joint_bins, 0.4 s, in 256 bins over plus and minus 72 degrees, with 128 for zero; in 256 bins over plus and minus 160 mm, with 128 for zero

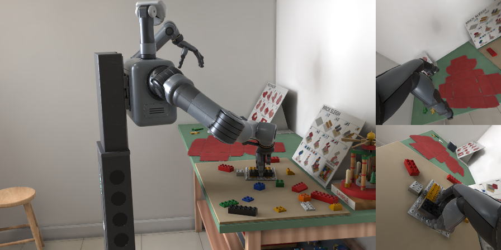R joints 31 61 -57 116 67 -44 -13, 482 -116 39, -2 0 -100, 40 92 -1, 39, tips 16 17 123, 26 73 125, 6 73 124, -13 42 59. L joints -28 73 70 126 93 -96 15, 364 486 448, 0 0 -100, -100 0 0, 96, tips 17 13 122, 29 -106 123, 6 -107 125, -18 -107 121. Torso joints 680. Base. Camera -285 -1768 629, 26 94 -21, 96 -27 -3

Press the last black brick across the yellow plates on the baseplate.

126 126 131 128 127 126 127 118 128 129 128 128 128 128 128 128 128 128 127 132 128 128 128 128 128 128 128 255 128 128 128 128 128 128 128 128 128 128 128 128 128 128 128 128
